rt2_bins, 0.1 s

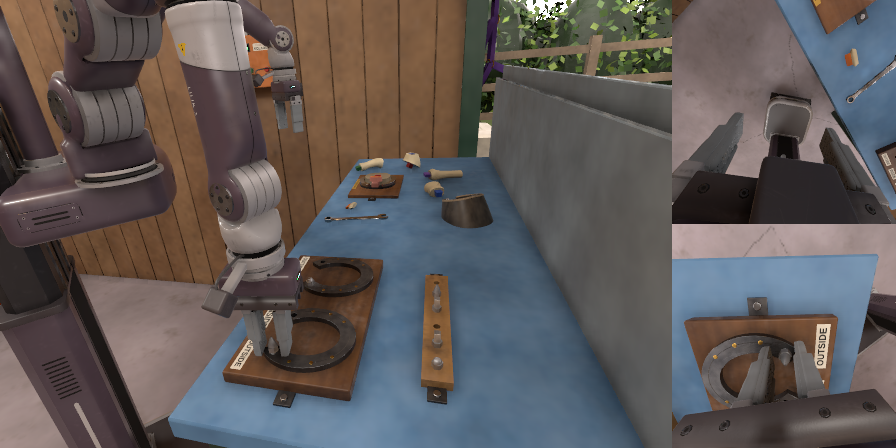R 178 -483 46, -1 1 -100, -80 59 1, 26. L 508 113 238, 0 0 -100, 0 -100 0, 94. Base. Camera 73 -873 390, 45 80 -40, 85 -52 -8

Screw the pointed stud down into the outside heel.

0 128 128 128 127 129 97 255 128 128 128 128 128 128 0 128 128 128
